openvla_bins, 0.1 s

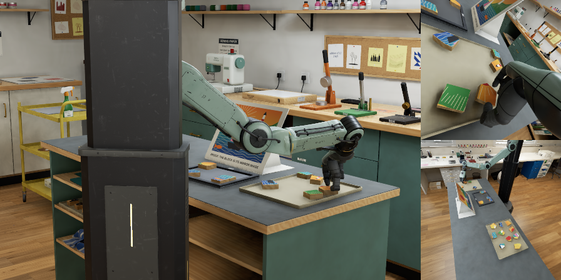R 414 167 2118, 0 98 20, -8 -20 98, 30, tips 21 22 130, 22 90 132, 8 53 89, -13 49 80. Base. Camera 599, 0 -98 -20

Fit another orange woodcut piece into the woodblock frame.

128 129 128 128 128 128 67 128 128 128 128 128 128 128 128 128 128 128 128 128 128 128
